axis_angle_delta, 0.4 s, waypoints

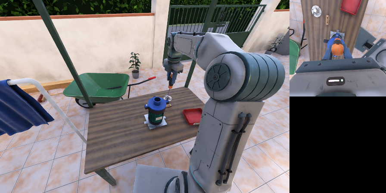R 565 65 392, 5 -6 -100, -80 -60 0, 32. Base. Head 7 42. Camera 6 160 750, 73 9 -67, 12 -99 0

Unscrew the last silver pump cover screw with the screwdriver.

position: 0.4 0.2 0.0; rotation: 0.01 0.00 -1.00 55.6; gripper: 2.2
head: -0.1 0.0
